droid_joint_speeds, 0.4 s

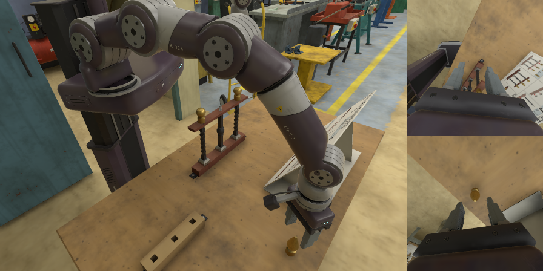R joints 15 76 10 57 0 37 -46, 551 -323 105, 0 0 -100, -50 86 0, 52. L joints 19 12 21 125 1 22 -121, 331 281 314, 0 0 -100, 98 -18 0, 48. Torso joints 884. Base. Camera 417 -660 629, -21 77 -60, 97 23 -5

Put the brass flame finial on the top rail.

[0.00, 0.07, -0.01, -0.06, 0.00, 0.00, 0.00, 0.44, 0.00, 0.00, 0.00, 0.00, 0.00, 0.00, 0.01, 0.49, -0.001, 0.000, 0.000, 0.000]
